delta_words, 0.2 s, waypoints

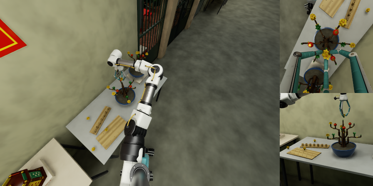R -193 829 692, 0 100 0, -84 -1 55, 30, tips 0 -22 199, 19 10 199, -18 9 199. Base. Head -83 58. Camera 1256, 0 85 53, 100 0 0

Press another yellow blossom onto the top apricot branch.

R left 1 down 11 near 7 close 15t500512497i487490495m513490495 E500500
